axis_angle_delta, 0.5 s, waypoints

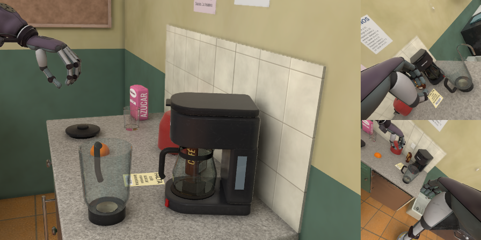R 515 -338 1342, 0 0 -100, 77 64 0, 114, tips 15 -24 137, 21 109 141, 4 109 141, -13 110 136, -28 111 118. L 611 101 1240, 34 8 -94, -93 -15 -35, 17, tips 16 -29 138, 20 -59 139, 4 -62 140, -12 -66 136, -27 -69 121. Camera 1289 -831 1496, -30 90 -31, 94 33 4

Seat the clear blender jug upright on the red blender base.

right position: 0.0 -0.2 0.0; rotation: -0.11 0.88 0.45 0.2
left position: 12.6 -11.7 -7.7; rotation: 0.11 -0.91 0.40 14.0; gripper: 3.2; thumb: -0.1 1.1 0.2; index: 0.1 -0.7 0.2; middle: 0.0 -0.4 0.1; ring: 0.0 0.0 0.0; little: 0.0 0.0 0.0
